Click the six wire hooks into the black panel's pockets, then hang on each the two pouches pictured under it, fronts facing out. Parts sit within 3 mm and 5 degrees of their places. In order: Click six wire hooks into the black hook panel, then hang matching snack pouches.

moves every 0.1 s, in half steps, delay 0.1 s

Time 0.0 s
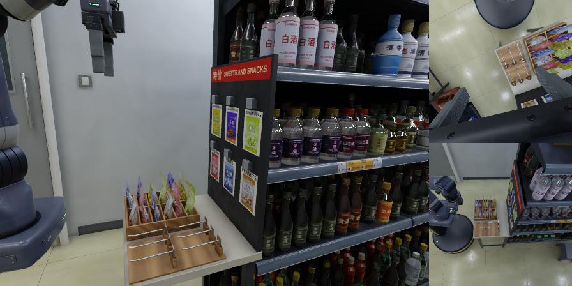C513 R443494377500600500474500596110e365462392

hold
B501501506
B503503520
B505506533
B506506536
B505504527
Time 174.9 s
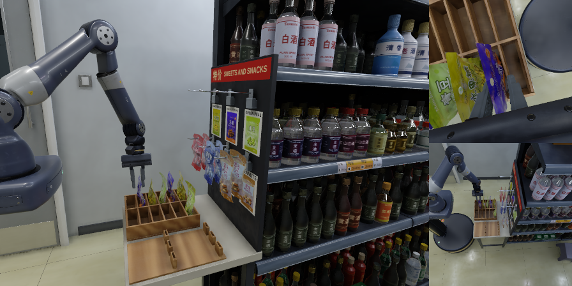C513 R431596460512596474407501463024e405460453

hold
hold
hold
hold
hold
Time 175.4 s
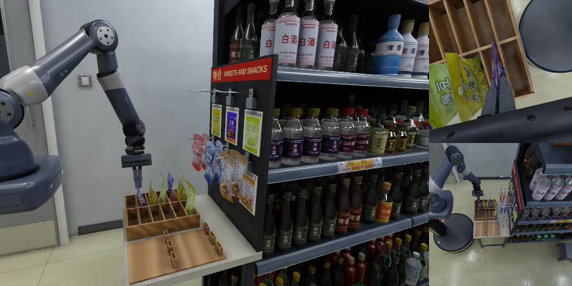C513 R431596460512596474407501463002e405460453

hold
hold
R500474497
R498446499
R498422499
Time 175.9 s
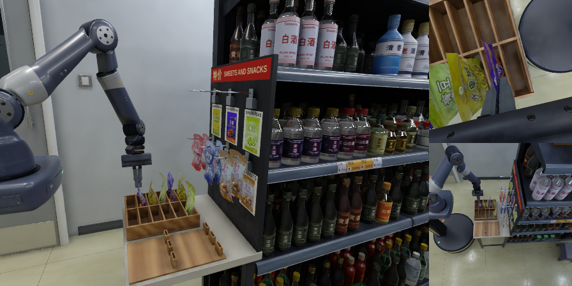C513 R431594460512596474407501463002e405459452

R500408497
R500400497
R501400498
R501402498
R504402498
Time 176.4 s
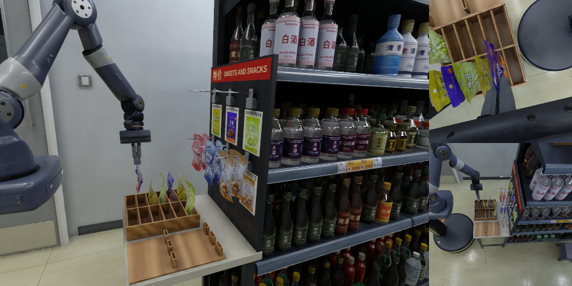C513 R431567460512596474407501463002e392440436

R511402491500500500500
R520408485
R535412478501500498500
R547418472
R556426466500500497500
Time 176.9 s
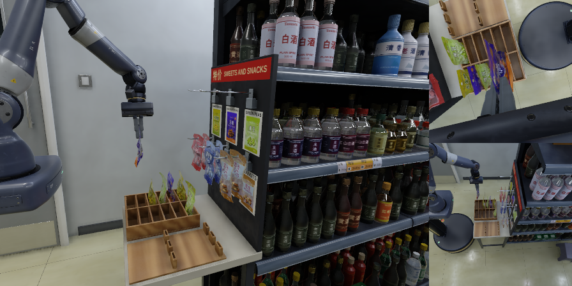C513 R436544457512596475407502463002e385433424

R561434462501500496500
R563436459501500496500
R564434457501500496500
R565434460501500496500
R565436460
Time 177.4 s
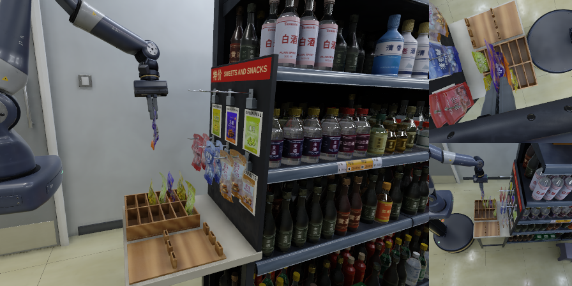C513 R452525447514596476407505463002e384430416

R565440463501500496500
R565444467
R568452477
R568464489499500502500
R563478500497500505500
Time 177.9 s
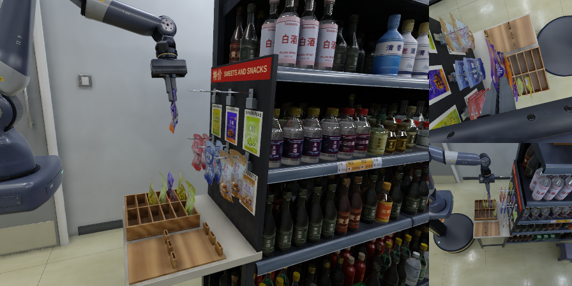C513 R471509439516596477407507463002e390432414

R558486508497500508500
R549492510497500508500
R536498508498500506500
R518500505
hold
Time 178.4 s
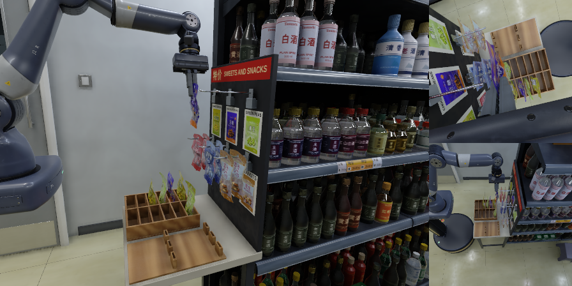C513 R486506441510596474407499463002e405440420

hold
hold
hold
hold
hold
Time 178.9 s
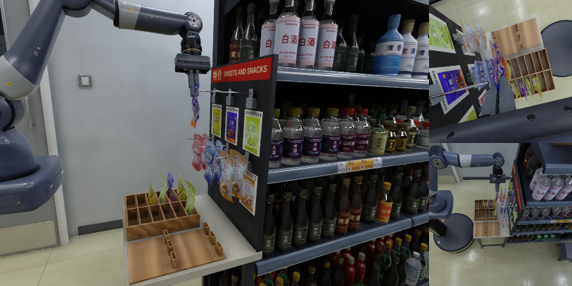C513 R487506442510596474407500463002e405440420

R497498498
hold
hold
R498498499
hold
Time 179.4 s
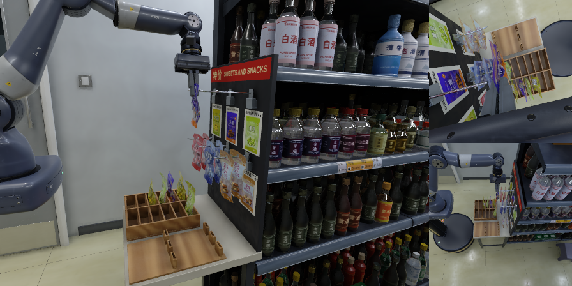C513 R486505442510596474407500463002e405440420

hold
R506500502498500499500
R512502504
R514502505
R510502502
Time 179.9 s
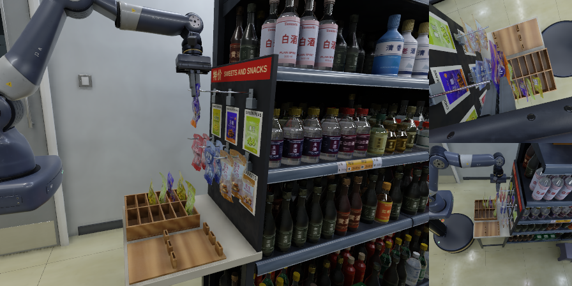C513 R488506443510596473407500463002e407442421

R509502501
R509502501
hold
hold
hold
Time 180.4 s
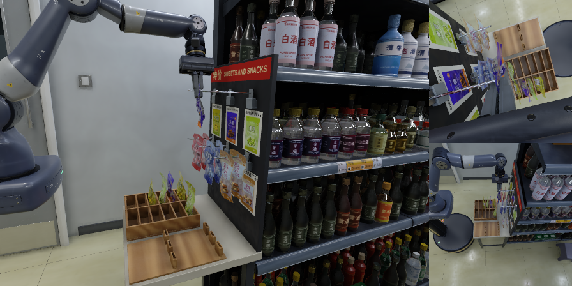C513 R490506443510596473407499464002e409443422

R489494495
R478488490
R481488489
hold
hold
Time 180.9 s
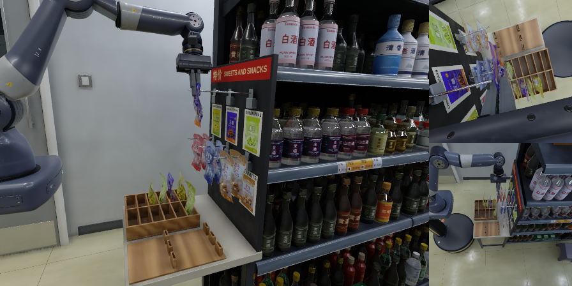C513 R488505442511596474407500463002e406441420

R498500499
hold
hold
R501500498
R506500499
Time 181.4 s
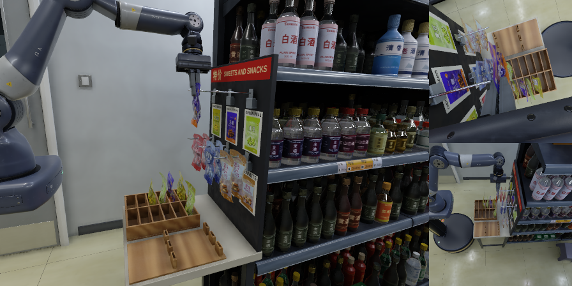C513 R487505442510596473407500463002e406441420

R507502500
R509502501
R509502501
R509502501
R506502502
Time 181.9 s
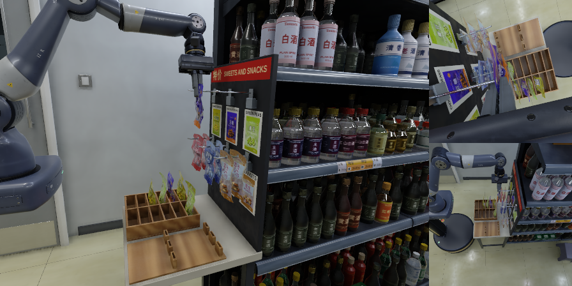C513 R490506443510596473407500463002e408443421

R506500502
hold
hold
hold
R494500498
